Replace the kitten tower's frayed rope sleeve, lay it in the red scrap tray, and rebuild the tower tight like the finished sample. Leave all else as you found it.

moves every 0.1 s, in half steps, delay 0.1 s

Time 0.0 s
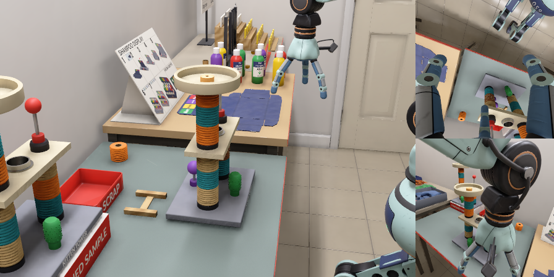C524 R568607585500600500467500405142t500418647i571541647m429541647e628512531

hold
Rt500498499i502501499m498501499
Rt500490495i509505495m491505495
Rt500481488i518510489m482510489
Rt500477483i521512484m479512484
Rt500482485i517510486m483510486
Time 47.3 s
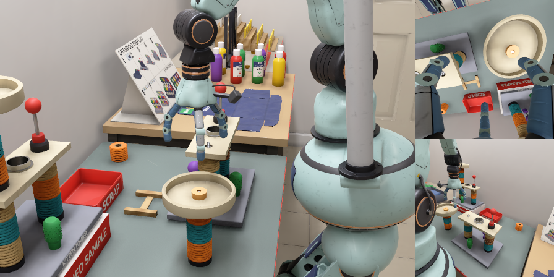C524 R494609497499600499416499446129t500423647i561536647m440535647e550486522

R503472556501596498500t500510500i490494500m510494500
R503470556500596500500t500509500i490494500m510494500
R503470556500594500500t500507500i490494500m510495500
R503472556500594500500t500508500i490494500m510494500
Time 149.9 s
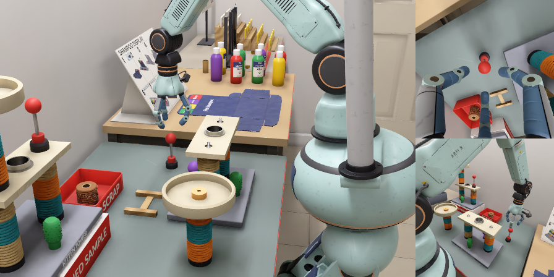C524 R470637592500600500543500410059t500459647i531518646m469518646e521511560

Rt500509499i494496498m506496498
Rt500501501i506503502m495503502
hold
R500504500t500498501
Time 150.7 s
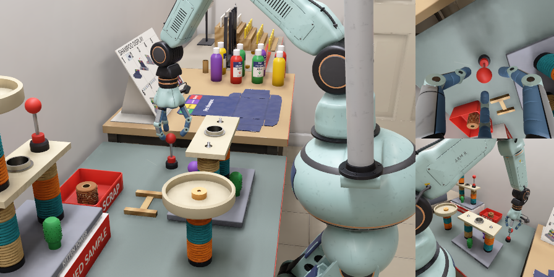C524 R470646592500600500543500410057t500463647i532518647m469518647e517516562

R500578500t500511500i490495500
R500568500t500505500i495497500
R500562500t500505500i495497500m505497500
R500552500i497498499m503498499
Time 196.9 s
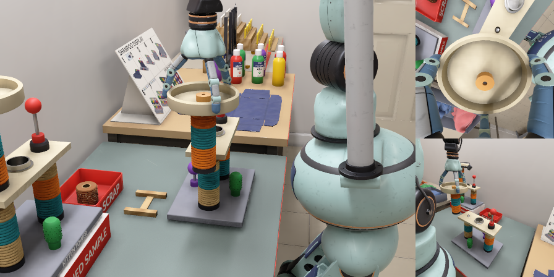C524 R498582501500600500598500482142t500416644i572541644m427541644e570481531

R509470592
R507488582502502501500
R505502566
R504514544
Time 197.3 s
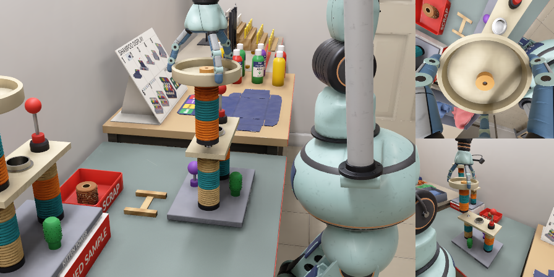C524 R500574519500600499598500481142t500416644i572541644m427541644e580481531

R503518528
R500512511
hold
R500498500
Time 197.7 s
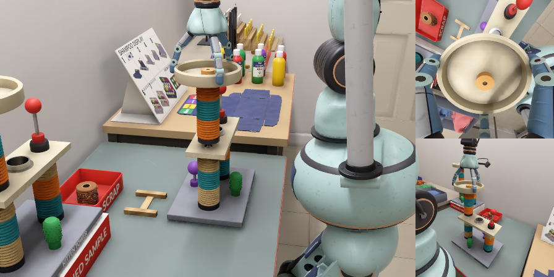C524 R500577526500600499598500481142t500416644i572541644m427541644e580481531

Rt500556504m572458494
hold
R500500500
R497504501
R497508501
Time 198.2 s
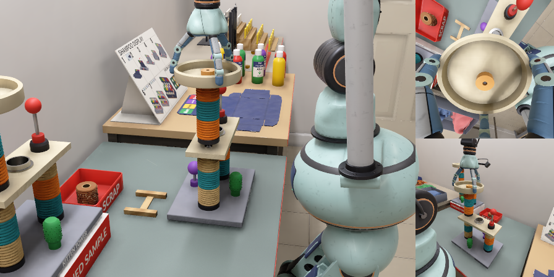C524 R500578526500600500598500481142t500416644i572541644m427541644e579481531

R497508501
hold
hold
R500498500
R501494498i430460494
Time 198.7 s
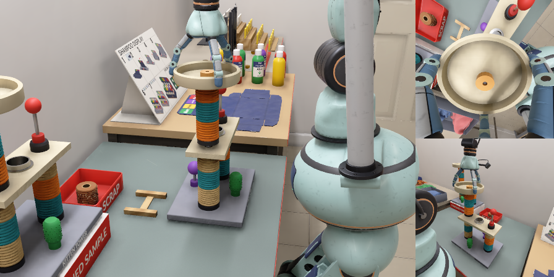C524 R500579526500600500598500481142t500416644i572541644m426541644e578481530

R501492498
R500494500
R500502500
R500508500
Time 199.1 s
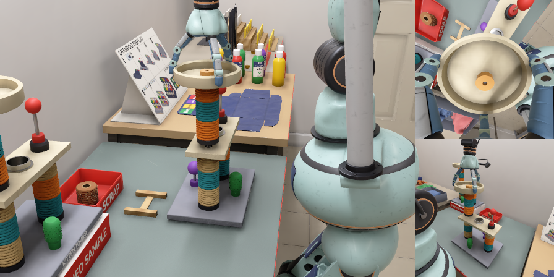C524 R500578526500600500598500481142t500416644i572541644m427541644e579481531

R500506500
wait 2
R500498500
R500494500
R498492499
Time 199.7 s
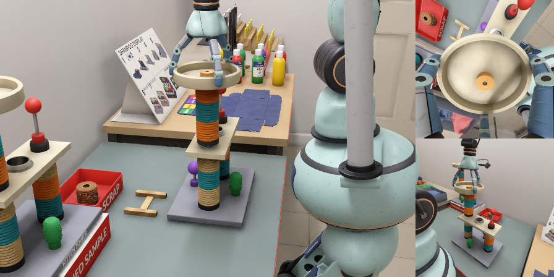C524 R500578526500600500598500481142t500416644i572541644m427541644e579481531

R496494500
R497502501t499557503i431460495m571458494
R499508502
R500506500
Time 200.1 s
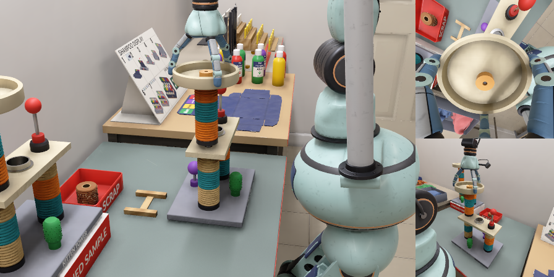C524 R499578526500600500598500481142t500416644i573541644m427541644e578481530

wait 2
R500498500
R502494501
R505492498
R508494497
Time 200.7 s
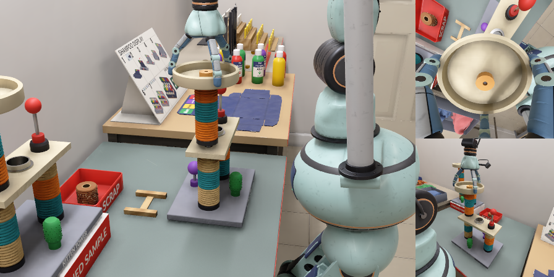C524 R499578526500600500598500481142t500416644i573541644m427542644e578481530

R507502499
R503508499
R500506500
hold
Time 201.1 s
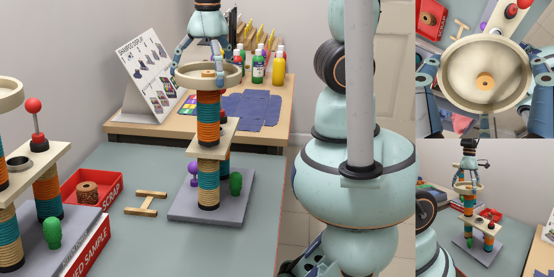C524 R501579525500600500598500481142t500416644i573541644m427541644e579481531

hold
hold
R500500500
R500502500500506500500
R500502500500544500500
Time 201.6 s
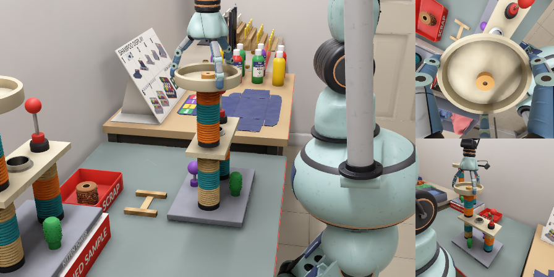C524 R501580525500600500598500481142t500416644i573541644m427541644e579481531

R499500502500588500500
R499500502499608497500
R499500502498610499500
R499500502500610500500
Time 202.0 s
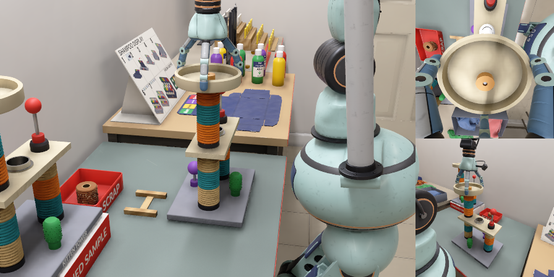C524 R501580525500600500575500434142t500416644i572542644m427542644e578481531

R499500502500612500500t499557503m570456495
R499500502498612499500
R497500501500610500500
R497500501500612500500
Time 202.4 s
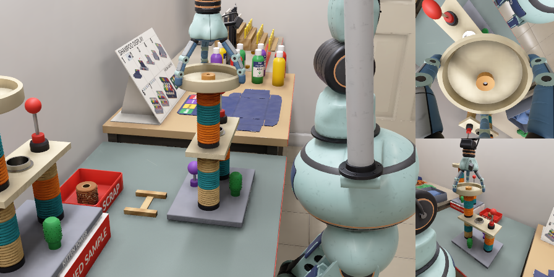C524 R501580525500600500503500400142t500416644i573542644m427542644e579481531

R497500501500610500500
R497500501500612500500
R497500501500610500500
R497500503500610500500
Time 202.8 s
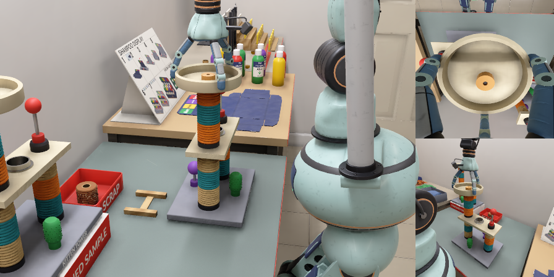C524 R501580525500600500428500430142t500416644i573541644m427542644e578481531

R497500503502610501500
R497500501502608501500
R497500501500610500500
R497500503500610500500
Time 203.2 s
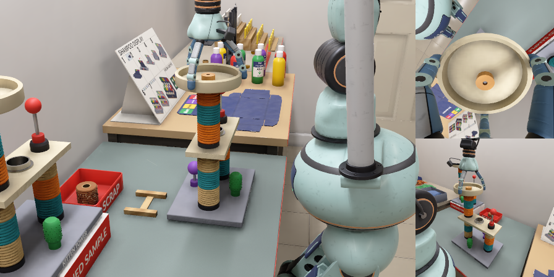C524 R501580525500600500400500505142t500416644i573541644m427541644e578481531

R497500501503612499500
R497500501503612499500t499559503i432461496m569457495
R497500503501610498500
R497500503501610498500
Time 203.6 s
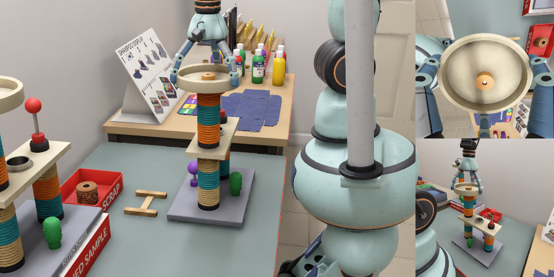C524 R501580525500600500436500577142t500416644i573541644m426541644e578481531

R497500501503610499500
R497500503503610499500
R497500503501610498500
R497500501501610498500
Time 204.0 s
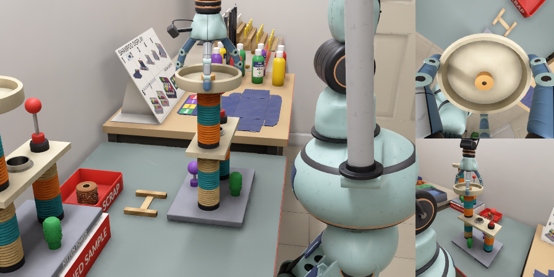C524 R501580525500600500513500599142t500416644i572541644m426541644e579481531

R497502501501612498500t499545506i448469503m554467503
R497502503501608498500t500515505i483489506m518489507
R497502503501602498500t500499500i501500501m499500501
R497502501501566498500t500497499i503501500m498501500
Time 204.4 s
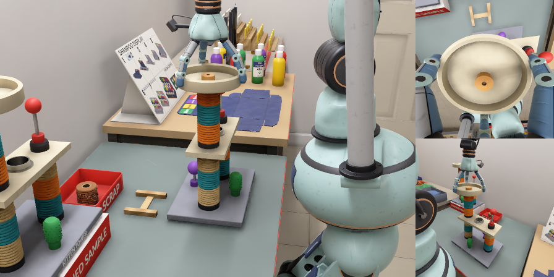C524 R501580525499600500581500559142t500416644i572542644m425542643e579481531

Rt500495499i504501499m498501499
R497502501t500486492i511505492m493505493
R497502501498500499500t500489494i511506491m493506493
Rt500495496i507504494m494506493
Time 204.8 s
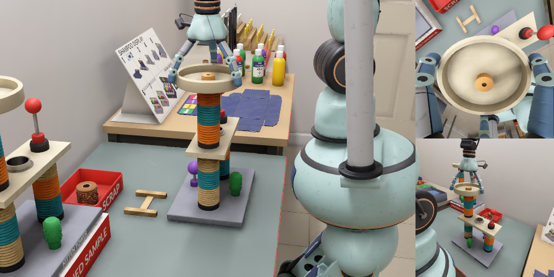C524 R500580525500600501594500533142t500408641i578545642m419545640e578481531

Rt500501500i501501499m500501499
R500500500500492500500i498499502m502499502
R500500500500454500500m503498503
R500500500500412500500t500501501
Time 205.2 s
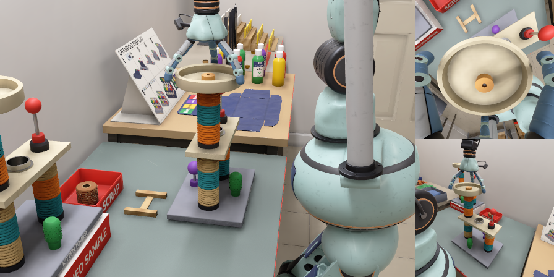C524 R500581526500600500594500534142t500403637i584549637m415549636e578481530

R500498500500394500500
R500500500500390500500
R500500500500388500500
R500500500498390499500
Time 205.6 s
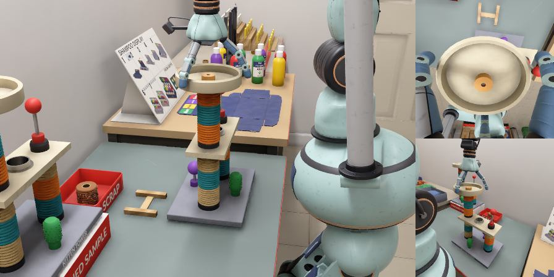C524 R500581526500600500547499588142t500404638i583548638m417548638e578481531

R500500500498390499500
R500500500500392500500
R500500500500390500500
R500500500498390499500
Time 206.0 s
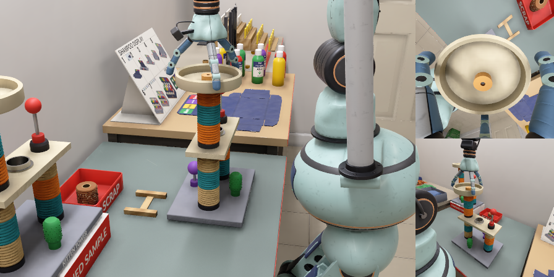C524 R500581526500600501468500595142t500404638i583548638m417548638e578481531

R500500500498390499500
R500500500500388500500
R500500500500392500500
R500500500498390499500
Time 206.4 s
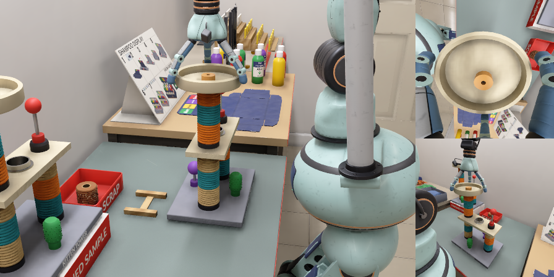C524 R500581526500600500409500541142t500404638i583548638m417548638e578481531

R500500500498390499500
R500500500500390500500
R500500500500392500500
R500500500500390500500
